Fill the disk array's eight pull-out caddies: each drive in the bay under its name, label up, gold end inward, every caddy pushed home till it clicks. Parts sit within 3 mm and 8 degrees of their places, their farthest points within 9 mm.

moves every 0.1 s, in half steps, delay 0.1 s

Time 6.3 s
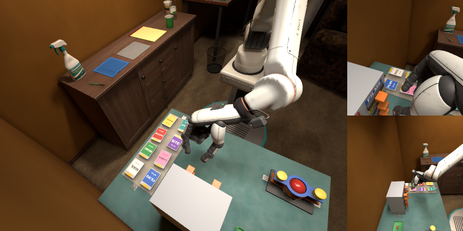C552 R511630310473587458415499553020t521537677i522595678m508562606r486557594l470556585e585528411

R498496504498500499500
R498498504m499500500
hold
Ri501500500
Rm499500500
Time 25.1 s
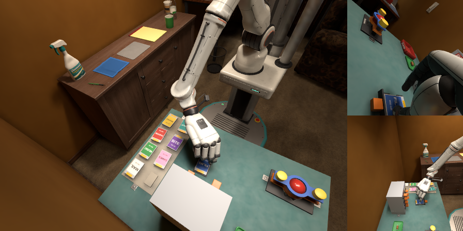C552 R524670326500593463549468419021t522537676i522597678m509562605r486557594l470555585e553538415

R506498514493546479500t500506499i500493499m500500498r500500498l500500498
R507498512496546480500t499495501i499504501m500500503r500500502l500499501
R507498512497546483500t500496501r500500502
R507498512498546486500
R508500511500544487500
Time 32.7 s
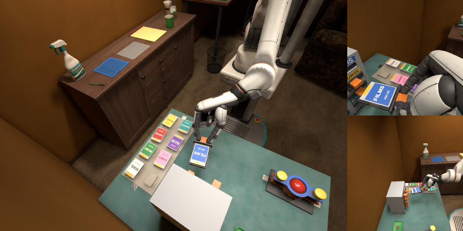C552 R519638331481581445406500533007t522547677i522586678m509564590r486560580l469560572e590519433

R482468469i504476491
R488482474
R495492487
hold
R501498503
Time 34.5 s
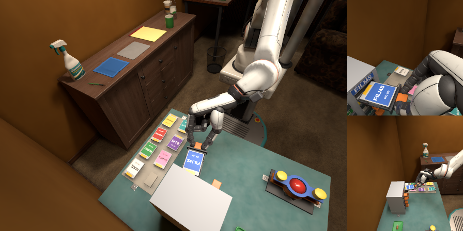C552 R514631320478581446407500537007t523547677i522586678m509564590r486561579l469560572e588521426

R501498480499520502500
R502498470500518500500
R497498456500518500500
R490498448498516499500
R479500443
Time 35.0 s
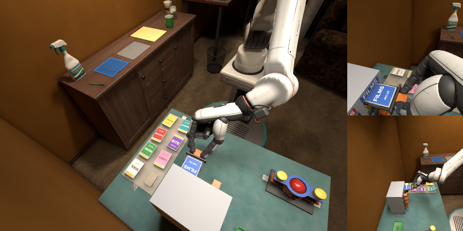C552 R513631312469582451415499553007t522547677i522586678m509564590r486561579l469560572e587525415

R469500445499502502500
R469498458499500502500
R478498472
R485496481
R488498483
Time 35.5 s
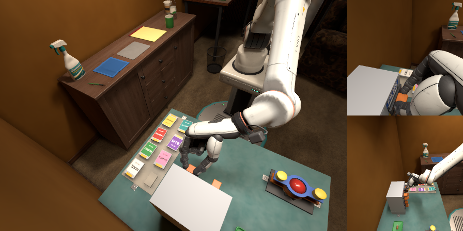C552 R506632299468582452416499555006t522547677i522586678m509564590r486561579l469560572e583533403

R488498483t504523492i504478492
R486498480t503525491i504475491
hold
R489500486
R495500493
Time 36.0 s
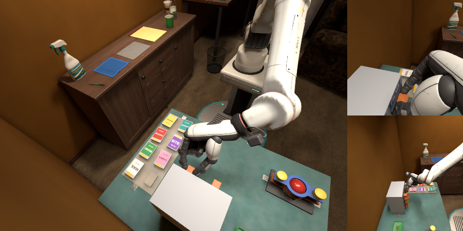C552 R505632299468582453417499555006t520548676i522586678m509564589r486561579l469560572e582534402

R499500502t503519495i503481494
R501500503t501506498i501493498
Rt499500500i500501500
Rt499499500i500501500
Rt500498500i500502500
R497500501t500498500i500502500
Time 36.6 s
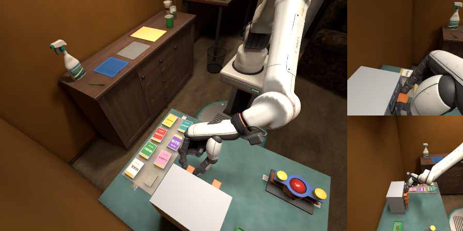C552 R505632299468581452416499555009t520545677i522588678m509564589r486561579l469560572e582533403

Rt500494500i499506500m500499502r500499502l500499502
Rt501493500i500508500m500501505r500496505
Rt501493500i499508500m500499506r500497508l500498506
Rt502494500i500506500m499499511r500499505l501497508
R500498504t502494500i500506500r500500504l501498505
R505498512t503494500m499501505r500500503l501500502
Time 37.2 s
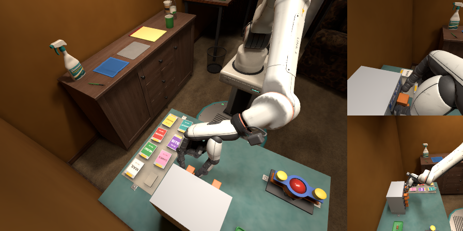C552 R505632299468581452416499555020t520538676i521596678m509562597r486557587l468557578e582533403

R513500520i500501500m500500503l501500502
R516506526501500498500t501501500i500497500m500500503r500500503
R515514528504500497500t499503500i500496500r500500503l500500502
R508532520507500495500m500500502r500500503l500500502
R502544510511498492500t499502500r500500503
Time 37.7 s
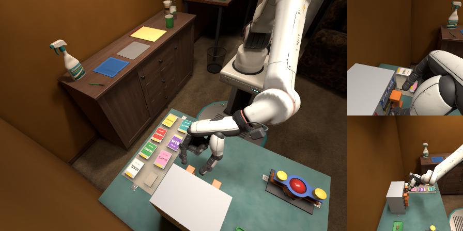C552 R509634304469582453416499555023t522535676i522597678m509562604r486557591l469556582e584532405

R498540504510498494500
R499526502506500496500l501499501
R500512504
R501502503501500498500
hold
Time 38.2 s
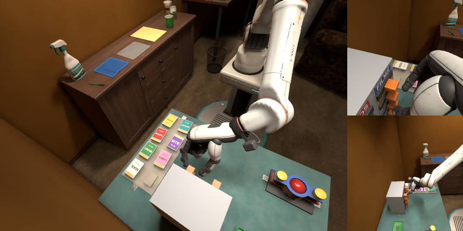C552 R509643305472586458416500554022t521536676i522597678m509562605r486557594l470556584e582534401

hold
R492498494
R484496483
R482498478
R486498482
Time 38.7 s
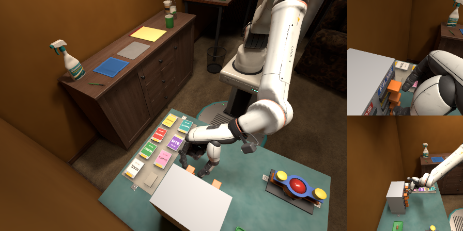C552 R507643302473587458416500554022t521536676i522597678m509562605r486557594l470555584e581536400

R494496490
hold
R499498502
Rt500501500i500498500
Rt500504500i500496500
hold
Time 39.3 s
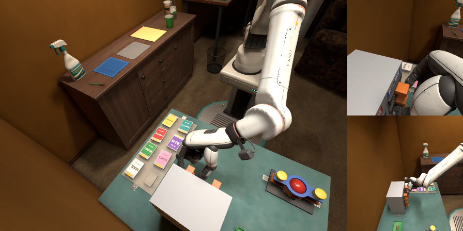C552 R505643299473587458416500554021t521537676i522596678m509562605r486557594l470555584e580537398

Ri500496500
Rt500503500i500496500
Ri500496500
Rt500503500i500495500
Rt500503500i500495500
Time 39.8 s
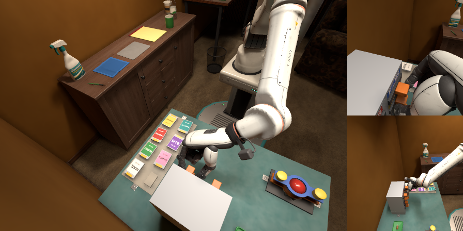C552 R505643299473587458416500554014t522541676i522591678m509562605r486557594l470555584e580537398

Rt500503500i500495500
Rt499503500i500495500
Rt500499500i500498499
Rt501517495i503482494m500500498r500500498l500500498
Rt503535487i506465485m500500495r500500496l501500496
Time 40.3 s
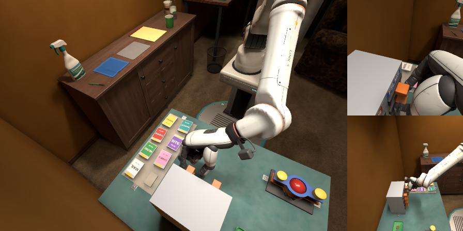C552 R505643300473587458416500554009t522543676i522586678m509562605r486557594l470555584e580537398

Rt506547479i509454476r500500496
R501496503t505546479m500500495r500500496l501501496
R505494512499498502500t505546479i507454476m500500496r500500496l501501496
R514494525m500500496r500500496
R525496544m500500496r500501496l500501497
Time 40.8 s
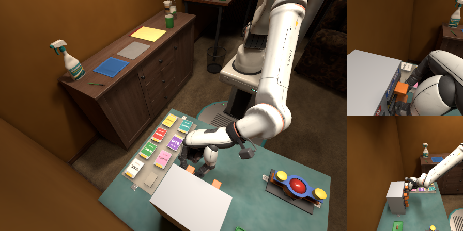C552 R506643301473586458416500554005t522547676i523585678m509562598r486557587l470556578e580537398

R533498556m500500496r500501496l500501497
R543500570m500500496r499501496l500501497
R549500578m500500496r499501496l500501497
R550502580m500501496
R545508576
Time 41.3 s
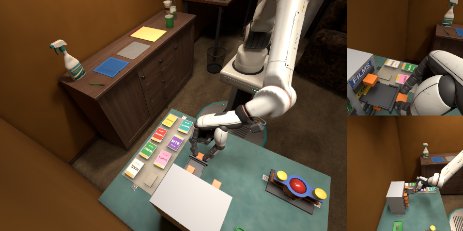C552 R518642319472586457415500553006t522547676i522585678m509563591r486558581l469558573e587527413

R533526559m500501498r500502499l500501499
R522546537
R511572519
R504590511r499502499
R502602510
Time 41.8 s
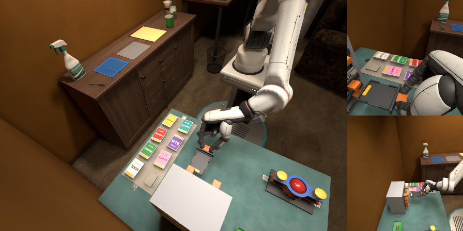C552 R524655328472586457416499554006t521547676i522585678m509564589r486560580l469559572e588526413

R503594508
R504576506
R503552504
R500534504
R500522504
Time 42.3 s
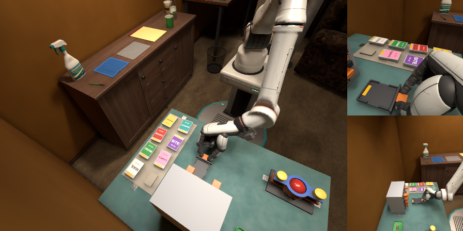C552 R524676330472586458416499554006t521547676i522585678m509564589r485561580l469559572e585537398

R501510503
hold
hold
hold
Rt503524492i504475491
Rt501500500i500499500
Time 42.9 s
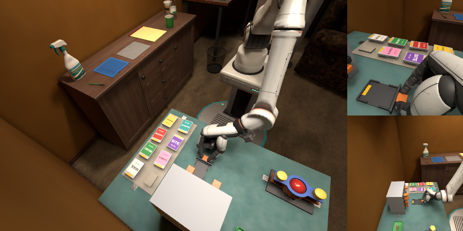C552 R525678330473586458416499554006t521547676i522585678m509564589r485561580l469559572e585538397

Rt500499500i500501500
Rt500499500i500501500
Rt500499499i500502499
Rt500498499i500502499
Rt500493500i499507499m500499506r500497504l501498504
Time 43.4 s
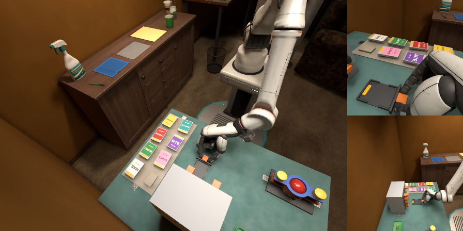C552 R525678330473586458416499554011t521543675i522588678m509564589r485561580l469559572e585538397

Rt500494501i499507500r501496505l500498504
Rt500496501m500499511r500498509l501497508
Ri500501501r500499505l500499505
R498490504t500493500i500506500m499501506r500500504l501500505
R498476504t500486500i500511500m499500503r500500503l501500502
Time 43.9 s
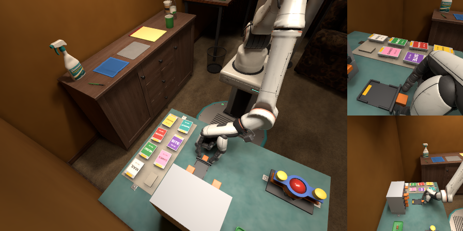C552 R525678330473586458416499554020t521538676i522596678m509562601r486558588l469556580e585538397

R499462506500496500500t500486500i500513500m500500503r500500503l501500502
R497460510502488501500t500492500r500500503l500500502
R492466512503480504500m500500503r500500503l500500502
R486480515505472504500
R485490517504468506500l501499501
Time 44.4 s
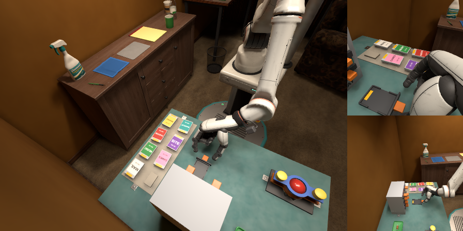C552 R524670331476587456410497544041t521524676i522609678m509562605r486557593l469556583e585532404

R485494517504466506500l501499501
R488496516504468506500
R488496516502470505500
R488496516502472505500
R488496514502474505500
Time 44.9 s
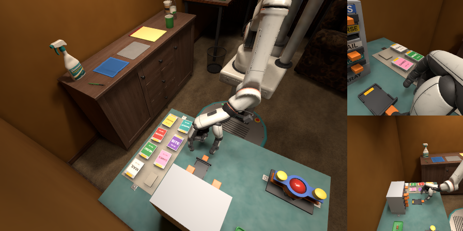C552 R520669335486588454401491515041t521524676i522609678m509562606r486557593l470555585e582528412

R488496514501474507500
R488496514501474507500
R489496513500476504500
R489496513500476504500
R491496513500476504500
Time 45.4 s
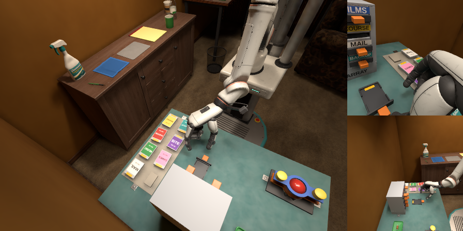C552 R518668338493588453401486490041t521524676i522609678m509562606r486557593l470555585e578526417

R491496513500476504500
R489496513499476506500
R489498513499476506500
R489498513500476504500
R489496513500476504500
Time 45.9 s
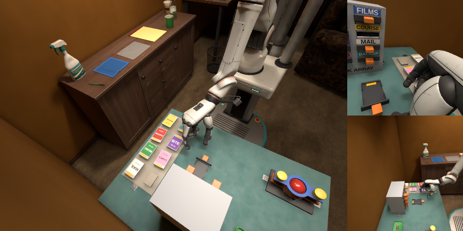C552 R515668341499588452407482468041t521524676i522609678m509562606r486557593l470555585e573526421

R489496513499474506500
R489498513497474505500
R489498513497474505500
R488496514498474504500
R488496514498472504500
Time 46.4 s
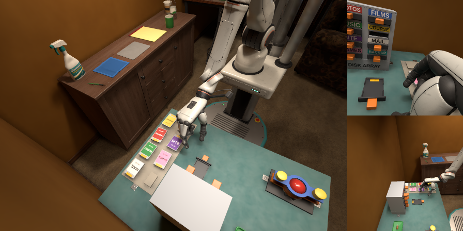C552 R513667344506588452419477447041t521524676i522609678m509562606r486557593l470555585e566527424

R487496514498472504500
R486498515500470504500
R486496515498470504500
R486496515498470504500
R483498516498466504500
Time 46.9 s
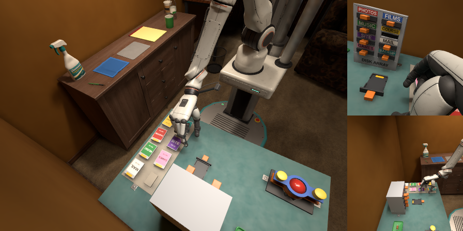C552 R510667348516588454437473427041t521524676i522609678m509562606r486557593l470555585e559529428

R482498518500464504500
R480498522501462503500
R478496523501460503500
R475498523501456503500
R473498527503450504500
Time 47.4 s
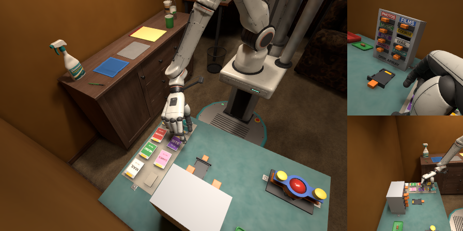C552 R504666354529589463471472409041t521524676i522609678m509562606r486557593l470555585e546536431

R472500529505448504500
R471498528505450504500
R473498527507450504500
R472500529508450506500
R472500531508450506500
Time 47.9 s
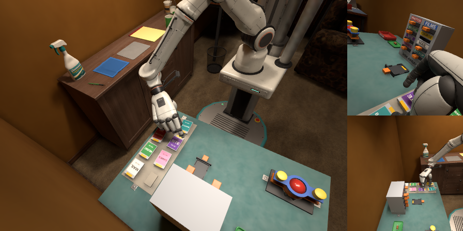C552 R497667362537591482514476404041t521524676i522609678m509562606r486557593l470555585e536545430

R472500531510450507500
R472500531511450510500
R474500530510450512500
R474500530509452513500
R474502530508452515500
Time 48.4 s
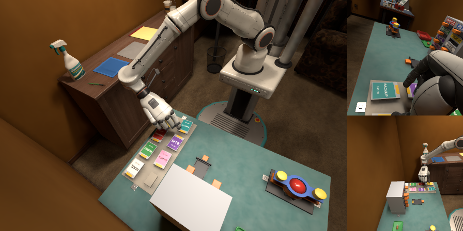C552 R489667372532595507557487419041t521524676i522609678m509562606r486557593l470555585e528557425

R476502531510454516500
R480502526508460515500
R487500518505472512500
R496498509502484505500
R501498503501494503500
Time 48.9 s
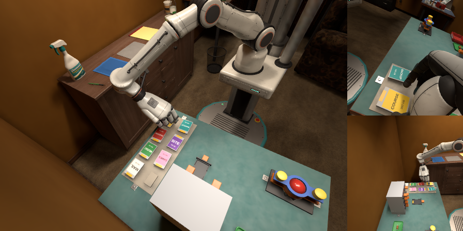C552 R482668380515597521582499443041t521524676i522609678m509562606r486557593l470555585e527562420

hold
hold
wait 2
R503498499
R505498498
hold
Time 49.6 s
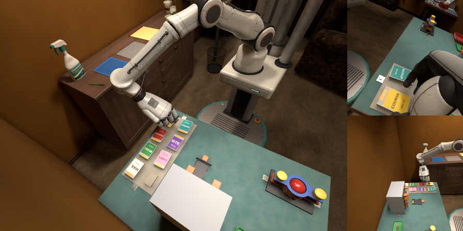C552 R482668380514597521583500444041t521524676i522609678m509562606r486557593l470555585e527562420

hold
hold
R505506504
R507514508
R508524511
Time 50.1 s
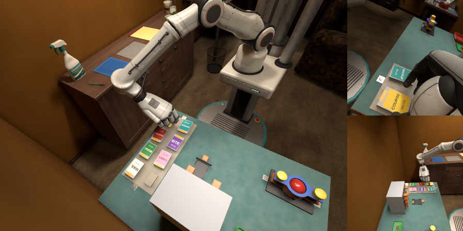C552 R483670380514597522583500444041t521524676i522609678m509562606r486557593l470555585e527562420

R508530511
R505530507
R504520502t500503500i500497500
R502510501t500505500i500495500
Rt500505500
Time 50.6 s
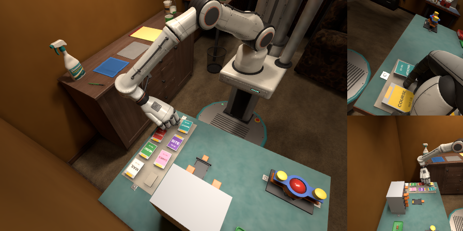C552 R484677382515597522583500444037t521526676i522607678m509562606r486557593l470555585e526564420

Rt500505500i499495500
Rt500504500i499495500
Rt500504500i500495500
Rt500499500i500498499
Rt501506499i501492498m500500498r500500498l500500498
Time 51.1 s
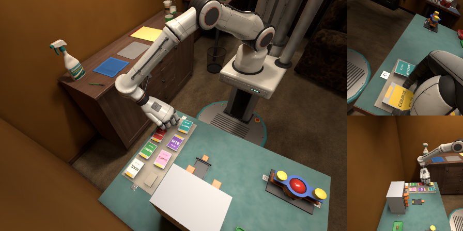C552 R484677382514597521583500444031t521530676i521603678m509562606r486557593l470555585e526564420

Rt501514498i501485497m500499495r500500496l501500496
Rt502520496i502482496r500500496
R502494501i502483497m500500495r500500496l501501496
R503482499t501519496i502482496m500500495r500500496l501501496
R504468497498502499500r500501496
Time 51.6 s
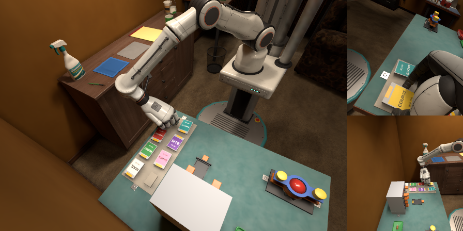C552 R484676382514597521583500444029t522531676i522601678m509562599r486557588l470556580e526563420

R507462490497510496500m500500496r500501496l500501497
R512466481495522493500m500500496r500501496l500501497
R518478469490534488500
R523490462486544487500m500500496r499501496l500501497
R525494459485548486500
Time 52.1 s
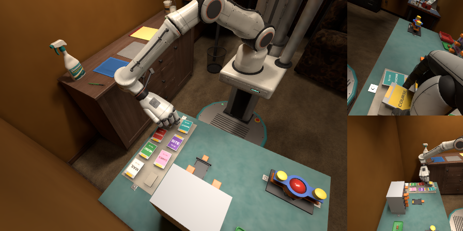C552 R488669374525596510567491426029t521531676i521601678m509562593r486558582l470558575e528558423

R527494458482550487500m500501497r499502498l500501498
R530496457483550489500
R530496457484552492500m500502498r500502499l500501499
R528496460486552497500
R527496462489552499500
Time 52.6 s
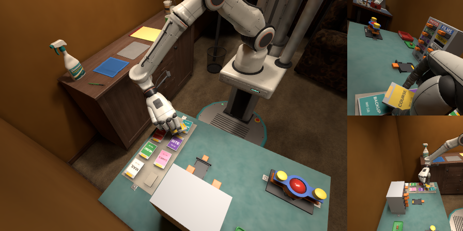C552 R495668362532594486530476408029t521531676i521601678m509563589r486560580l469559572e532550428

R528498465491554500500
R528500467496554500500
R527500469497554501500
R525498468499552502500
R525500472502548501500
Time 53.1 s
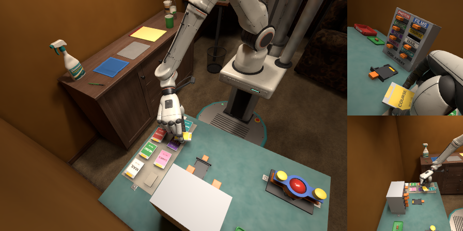C552 R501667351519593468478472407030t521531676i521601678m509564589r486561580l469559572e547536429

R522500473502546501500
R520500477502540501500
R520500478503536499500
R516500481503534499500
R515500483503530499500
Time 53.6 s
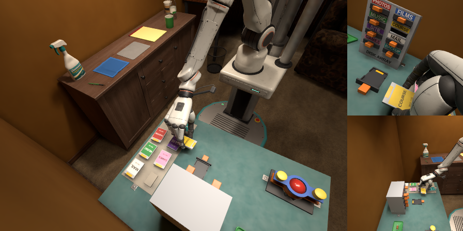C552 R505668344508593465445475421030t521531676i521601678m509564589r486561580l469559572e559530426

R514500485503528499500
R512498484503526499500
R512500486503524499500
R509498487501524498500
R508498488501522498500
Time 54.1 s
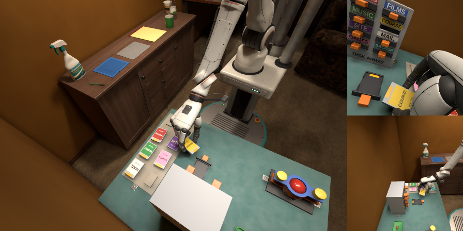C552 R508669340502594466428478434030t521531676i521601678m509564589r486561580l469559572e565528424

R508498488503522499500
R510500489503522499500
R510500489501520498500
R508498488501520498500
R505498489501520498500
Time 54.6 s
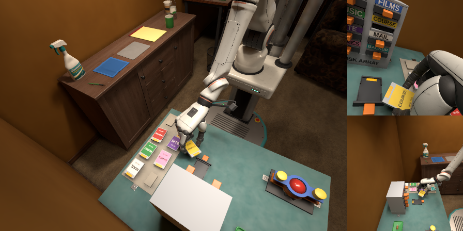C552 R510669337497595468415480451030t521531676i521601678m509564589r486561580l469559572e571527420

R507500490501518498500
R507500490501518498500
R507500490501520498500
R507500490502520496500
R507500490502520496500t500518496r500501499
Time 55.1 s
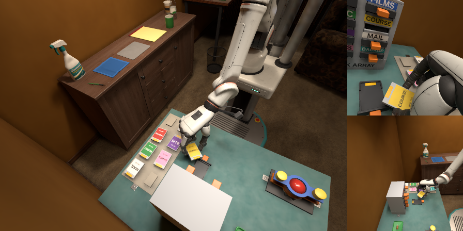C552 R511669334494595469408483466030t521531676i521601678m509564589r486561580l469559572e574528417

R507498490502520496500
R508498488502522496500
R508498488502522496500
R508500488502524496500
R508500488502526496500
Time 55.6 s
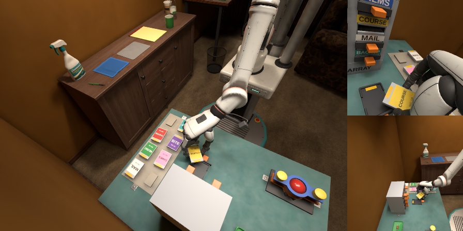C552 R513669330491596472402487487030t520532676i521601678m509564589r486561579l469559572e577529411

R509502487500526496500
R509500487500528496500
R512500486501532494500
R512500486501532494500
R511502483499534493500
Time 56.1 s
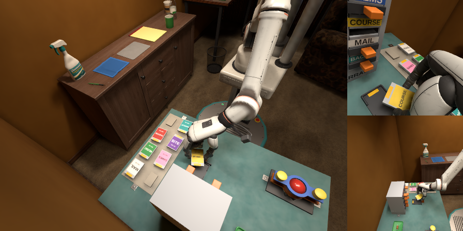C552 R516670326488596475401492515030t520532676i521601678m509564589r486561579l469559572e580533405

R512502481497538492500
R512502479497542492500
R512500479497542492500
R510500485499532493500
R507500490498522495500
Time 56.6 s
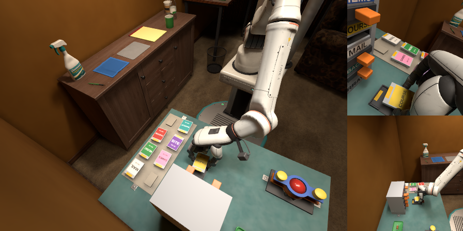C552 R519671321486597478412499548030t520532676i521601678m509564589r486561579l469559572e581539396

hold
hold
R498498504
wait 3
R498498504
R496498505
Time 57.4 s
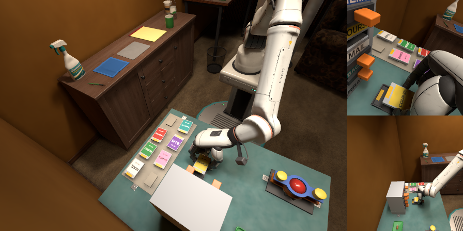C552 R519671320486597478415500552030t520532676i521601678m509564589r486561579l469559572e581540395

hold
hold
hold
R495506493498502499500
R488516483498504499500
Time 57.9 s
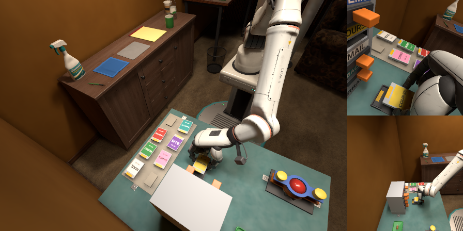C552 R519671320486597478415500552030t520532676i521601678m509564589r486561579l469559572e580540395

R488524483498504499500
R491524487
R496518494
R498512499t502514498i502486498
Rt501505499i501495499
